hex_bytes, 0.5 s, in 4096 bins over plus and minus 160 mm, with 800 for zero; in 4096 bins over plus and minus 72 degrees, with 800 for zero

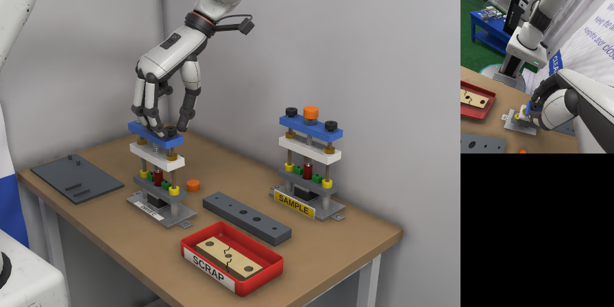R -122 432 1061, -1 100 0, -87 0 -50, 24, tips 21 45 176, 34 92 178, 8 89 177, -14 61 80, -31 59 73. Base. Camera 651, 0 42 91, 100 1 0

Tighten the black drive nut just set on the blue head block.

7D281680180B802197CD980080080080080080080D80B8008027E887B80F7E4862800800800
